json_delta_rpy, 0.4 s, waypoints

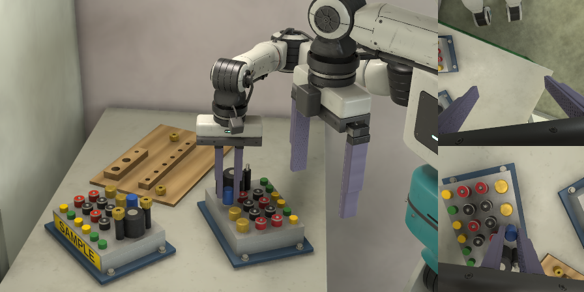R 401 -342 95, 0 0 -100, 91 -42 0, 22. L 437 57 343, 0 0 -100, 0 100 0, 128. Base. Camera 946 826 894, -36 -80 -47, -91 40 1

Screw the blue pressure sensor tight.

{"right": {"position": {"x": 0.0, "y": 0.0, "z": -1.0}, "rotation": {"roll": 0.1, "pitch": -0.1, "yaw": -51.7}, "grip": 0.14}, "left": {"position": {"x": 0.0, "y": -0.1, "z": 0.2}}}
